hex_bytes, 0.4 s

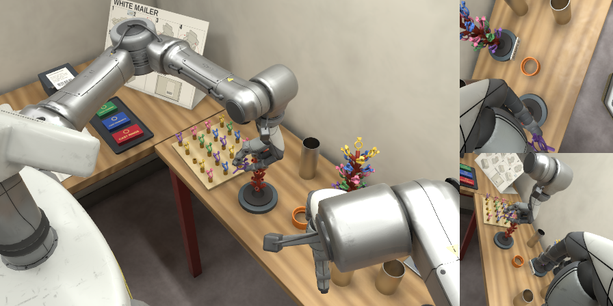R 114 572 363, 0 100 0, 10 0 99, 104, tips 9 -10 133, 25 112 135, 7 113 135, -11 113 131. L 8 729 688, -68 73 5, -73 -67 -13, 9, tips 16 -33 134, 17 -67 135, 7 -48 70, -11 -45 63. Base. Camera 960, -2 71 71, 100 3 0

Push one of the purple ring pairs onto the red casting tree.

7FD7FC8008008008000008008008008008008008008008008008008008DA5A764787E8D329BFFF800800800800800800800800800800800800800800800
